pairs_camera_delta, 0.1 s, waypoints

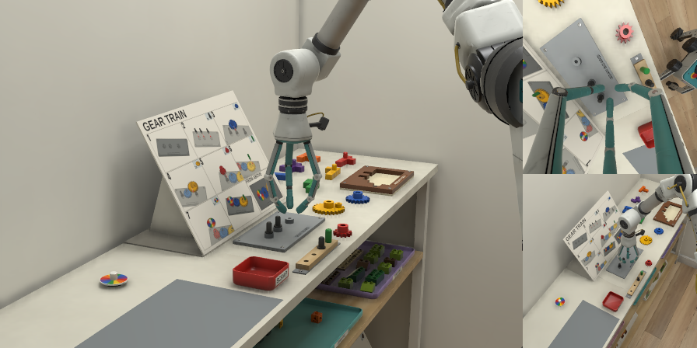R 63 69 1774, -1 97 25, 8 25 -96, 23, tips 0 -18 199, 15 9 200, -16 9 199. Base. Camera 611, 0 -96 -26

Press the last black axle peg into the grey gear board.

position x=+38 y=+15 z=-51 rotation rx=-0.2 ry=-0.1 rz=+0.1 grip=-1 thumb thumb_x=+0 thumb_y=+0 thumb_z=+0 index index_x=-1 index_y=+0 index_z=+0 middle middle_x=+1 middle_y=+0 middle_z=+0 | base forward=+0 left=+1 turn_left=+0.0
